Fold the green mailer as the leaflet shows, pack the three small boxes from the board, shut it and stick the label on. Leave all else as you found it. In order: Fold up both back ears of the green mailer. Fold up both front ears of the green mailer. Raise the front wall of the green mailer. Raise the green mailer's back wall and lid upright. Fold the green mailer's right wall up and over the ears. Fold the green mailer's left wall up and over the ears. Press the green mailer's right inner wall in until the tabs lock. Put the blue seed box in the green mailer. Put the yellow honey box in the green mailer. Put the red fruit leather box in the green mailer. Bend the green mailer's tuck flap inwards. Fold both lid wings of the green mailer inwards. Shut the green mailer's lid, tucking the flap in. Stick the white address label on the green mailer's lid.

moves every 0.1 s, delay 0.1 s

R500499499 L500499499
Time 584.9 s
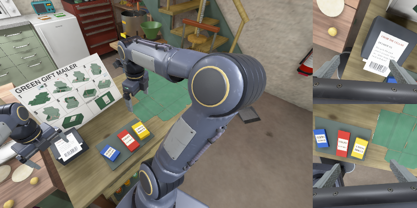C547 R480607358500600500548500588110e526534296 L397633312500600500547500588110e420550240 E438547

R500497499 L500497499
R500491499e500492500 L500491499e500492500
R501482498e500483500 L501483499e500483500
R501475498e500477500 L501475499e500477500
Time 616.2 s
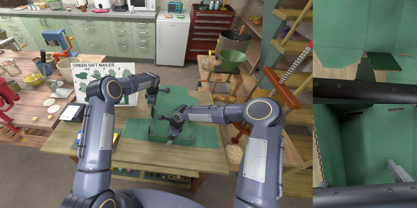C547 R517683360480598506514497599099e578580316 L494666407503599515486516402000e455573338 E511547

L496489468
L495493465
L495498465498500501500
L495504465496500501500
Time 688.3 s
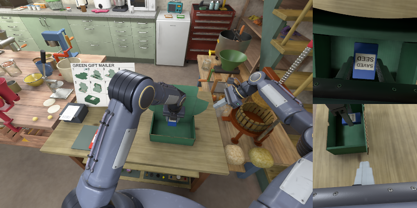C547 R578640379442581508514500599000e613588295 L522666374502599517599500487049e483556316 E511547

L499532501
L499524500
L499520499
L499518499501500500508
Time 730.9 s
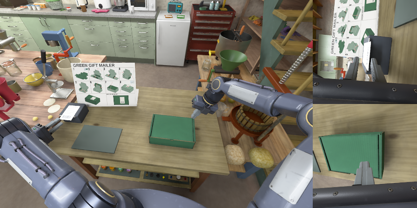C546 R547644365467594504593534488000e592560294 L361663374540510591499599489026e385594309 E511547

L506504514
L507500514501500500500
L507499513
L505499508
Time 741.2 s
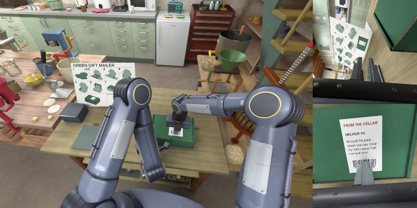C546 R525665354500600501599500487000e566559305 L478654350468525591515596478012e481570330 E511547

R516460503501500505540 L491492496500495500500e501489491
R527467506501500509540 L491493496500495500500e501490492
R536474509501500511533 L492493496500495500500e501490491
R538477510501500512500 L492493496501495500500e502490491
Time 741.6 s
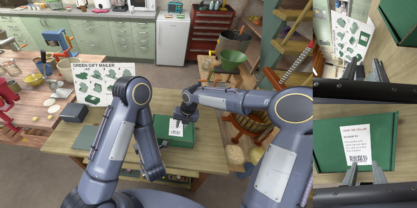C547 R533651356491600502599509487039e574555298 L474651349461526589517596479042e481567327 E511547

R537479509501500512500 L491494496500495500500e501491491
R535479508502500512500 L491494496500495500500e501491492
R522486505
L498498498
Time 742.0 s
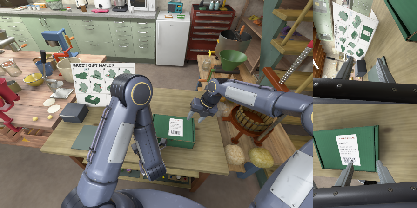C547 R548642359475597504596525487051e588555290 L471649348455525586518597481050e481562324 E511547

R499499500500500500500
R499500499
hold
hold
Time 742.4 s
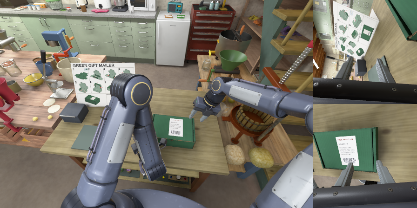C547 R549642360474597504596526487051e590555289 L471649348455525586518596481050e482562323 E511547

R499500499
R498500499
R497500499
R498500499
hold
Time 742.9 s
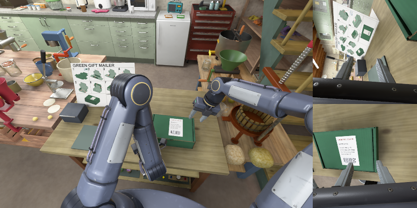C547 R548642360474597504596526487051e589555289 L471649348455525586518596481050e482562323 E511547

hold
hold
hold
hold
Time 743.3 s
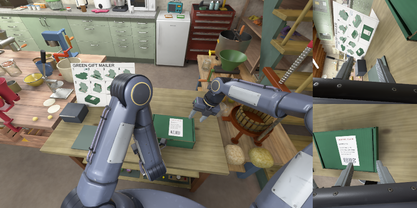C547 R549642360474597504596526487051e589555290 L471649348455525586518596481050e482562323 E511547

hold
hold
hold
hold
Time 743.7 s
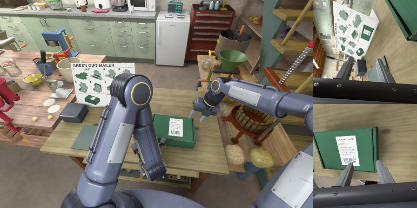C547 R549642360474597504596526487051e589555290 L471649348455525586518596481050e482562323 E511547

done
